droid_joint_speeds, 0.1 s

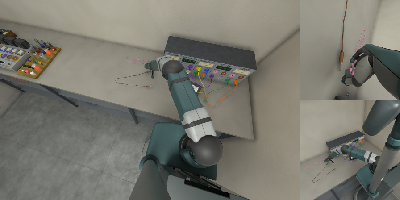R joints -31 79 60 -1 -56, 693 363 894, 49 -28 -82, 29 95 -16, 15, tips 17 26 106, 17 69 108, 6 44 74. Torso joints 827. Base. Camera -2 189 1756, 40 11 -91, 26 -96 0

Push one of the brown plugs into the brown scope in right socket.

[-0.06, 0.18, -0.02, -0.59, 0.48, 0.84, 0.000, 0.000, 0.000, 0.000, 0.000, 0.000, 0.000, 0.000, 0.000, 0.000, 0.000, 0.000, 0.00]
